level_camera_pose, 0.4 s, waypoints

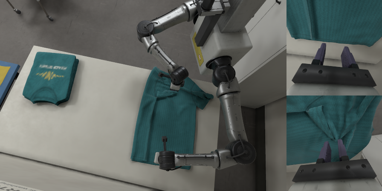R 228 1041 431, 0 100 0, 21 0 98, 22. L 139 1029 -1, 0 100 1, 98 0 -21, 46. Base. Camera 1138, 3 94 34, 100 -3 0
R557760358500600500521500598022 L535757250500600501598500479046 B500500500

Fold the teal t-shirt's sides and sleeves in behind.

R557759358500600500521500598022
